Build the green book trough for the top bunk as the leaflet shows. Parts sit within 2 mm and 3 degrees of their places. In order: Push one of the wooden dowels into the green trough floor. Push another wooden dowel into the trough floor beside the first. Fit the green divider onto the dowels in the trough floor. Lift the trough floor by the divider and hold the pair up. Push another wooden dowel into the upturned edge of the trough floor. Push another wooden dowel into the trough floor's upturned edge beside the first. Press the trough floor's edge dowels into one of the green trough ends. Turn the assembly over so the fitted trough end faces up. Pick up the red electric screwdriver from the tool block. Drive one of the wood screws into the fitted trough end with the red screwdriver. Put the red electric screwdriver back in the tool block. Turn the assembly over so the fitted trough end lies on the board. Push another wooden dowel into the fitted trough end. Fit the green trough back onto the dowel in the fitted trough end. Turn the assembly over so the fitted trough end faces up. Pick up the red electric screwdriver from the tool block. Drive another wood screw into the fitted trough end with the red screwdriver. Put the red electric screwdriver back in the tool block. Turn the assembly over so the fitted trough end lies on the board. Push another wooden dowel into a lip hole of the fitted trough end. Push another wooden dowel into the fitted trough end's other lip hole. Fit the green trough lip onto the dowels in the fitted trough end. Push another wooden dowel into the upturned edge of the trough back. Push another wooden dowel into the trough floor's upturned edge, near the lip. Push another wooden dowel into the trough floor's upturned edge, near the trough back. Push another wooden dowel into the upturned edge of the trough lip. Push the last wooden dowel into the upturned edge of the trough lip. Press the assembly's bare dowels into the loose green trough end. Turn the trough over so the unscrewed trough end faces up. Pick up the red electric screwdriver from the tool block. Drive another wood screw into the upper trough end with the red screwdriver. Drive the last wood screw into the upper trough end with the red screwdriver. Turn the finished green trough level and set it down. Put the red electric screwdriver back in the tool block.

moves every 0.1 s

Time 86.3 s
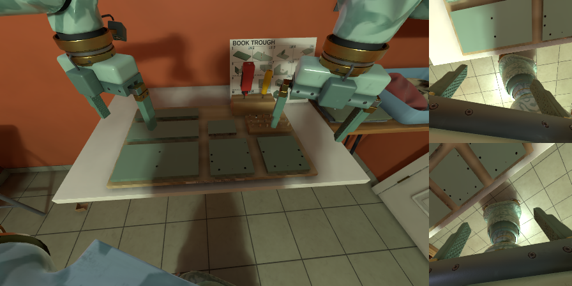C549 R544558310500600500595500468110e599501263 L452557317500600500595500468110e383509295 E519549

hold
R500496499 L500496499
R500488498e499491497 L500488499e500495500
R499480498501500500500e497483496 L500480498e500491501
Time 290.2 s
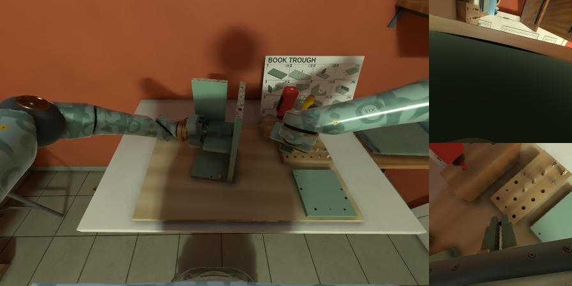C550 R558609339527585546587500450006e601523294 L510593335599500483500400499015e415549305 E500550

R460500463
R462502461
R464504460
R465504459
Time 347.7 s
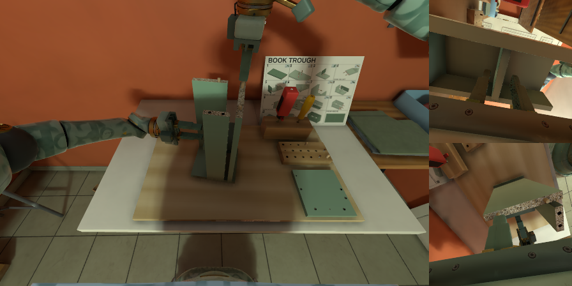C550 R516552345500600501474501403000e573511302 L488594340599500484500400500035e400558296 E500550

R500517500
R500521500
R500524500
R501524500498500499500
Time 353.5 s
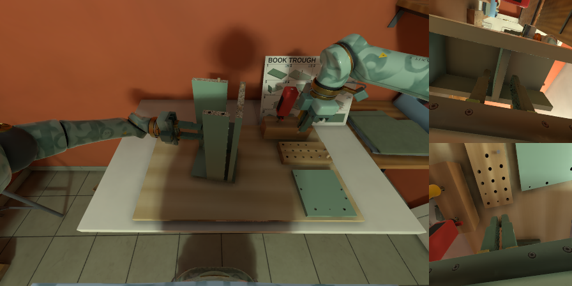C550 R567592343500600501500501400006e612533286 L488594340599500484500400500035e400558296 E500550

R461462482499500500500
R461462482
R461462482
R462463483
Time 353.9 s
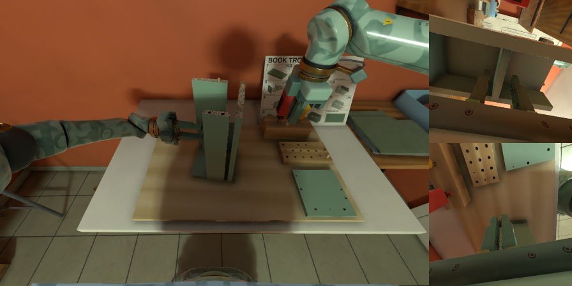C550 R550575336500600500500500400006e606525290 L488594340599500484500400500035e400558296 E500550

R462463483
R461464483
R460464484
R459466484
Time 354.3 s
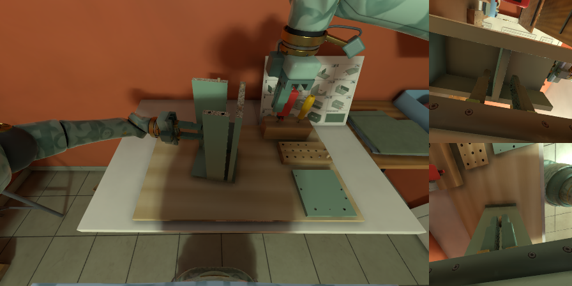C550 R533560329500600500500500400006e596516295 L488594340599500484500400500035e400558296 E500550

R457468484e466482511
R455473485e462484511
R452483485e459489511
R452493485500500500500e459496511
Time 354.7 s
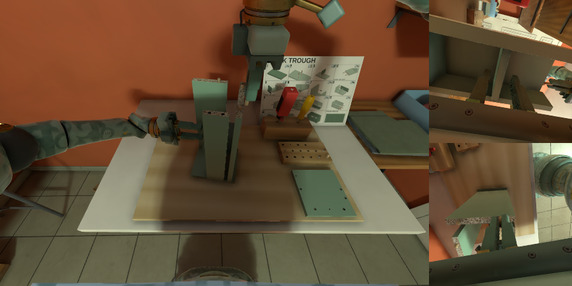C550 R514549323500600500500500400006e580509300 L488594340599500484500400500035e400558296 E500550

R466504490
R483509495
R496508498
R500503499
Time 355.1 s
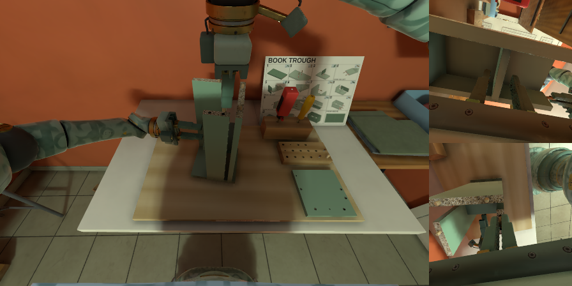C550 R504551320501600500500500400006e573510302 L488594340599500484500400500035e400558296 E500550

hold
hold
R499500500
R499502501
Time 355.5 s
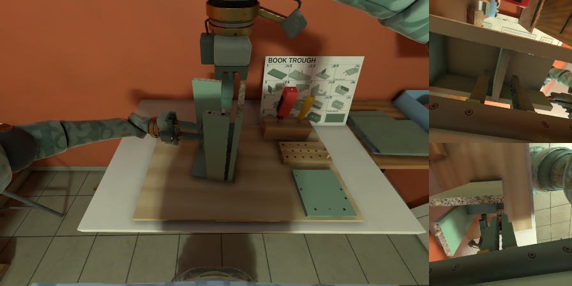C550 R504551320500600500500500400006e572510302 L488594340599500484500400500035e400558296 E500550

R499504501
R499505500
R500505499
R500504499
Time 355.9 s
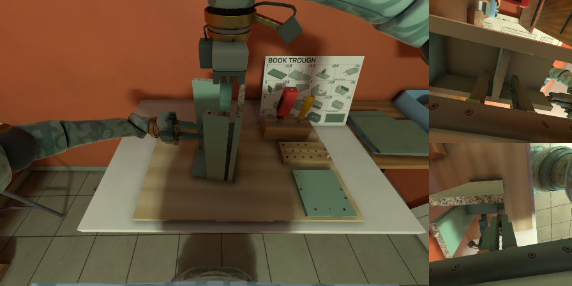C550 R504553320500600500500500400006e572512303 L488594340599500484500400500035e400558296 E500550

hold
R500502500
hold
hold
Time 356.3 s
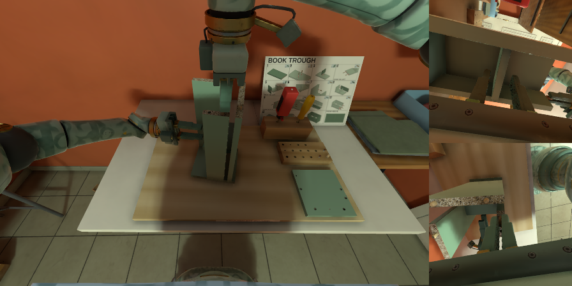C550 R504554320500600500500500400006e572512303 L488594340599500484500400500035e400558296 E500550

R500501500500500500510
R501501500500500500508
R501499499
R500491498
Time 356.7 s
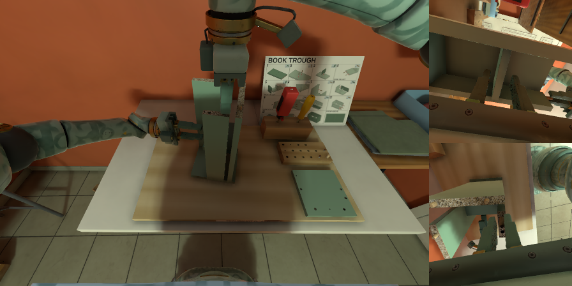C550 R504554320500600500500500400014e572512303 L488594340599500484500400500035e400558296 E500550

R500484499
R500488499
R500495499
hold
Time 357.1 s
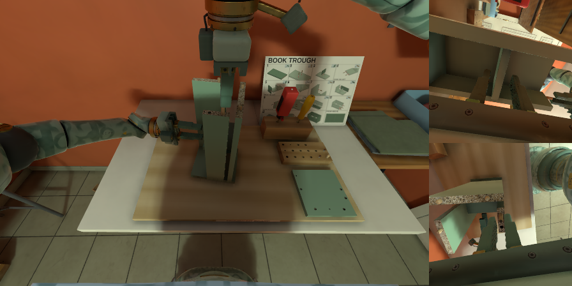C550 R504550320500600500500500400014e572509302 L488594340599500484500400500035e400558296 E500550

R500499500500500500486
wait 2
R500500499
hold
R498501497
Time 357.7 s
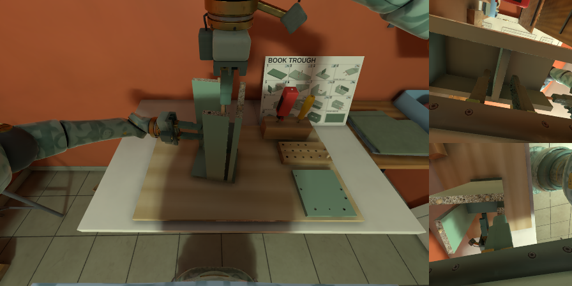C550 R504550320500600500500500400000e572509302 L488594340599500484500400500035e400558296 E500550

R496502496
R497507497
R499512499
R501515499
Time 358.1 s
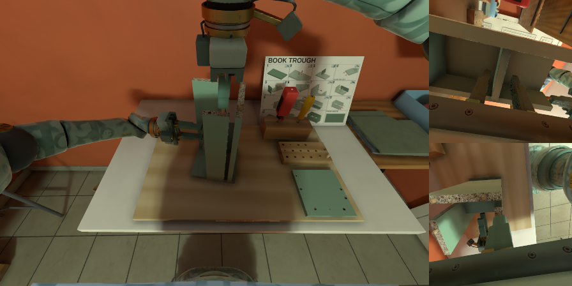C550 R503552319500600500500500400000e571511303 L488594340599500484500400500035e400558296 E500550

R501518500
R501522500
R501524500
R501522501
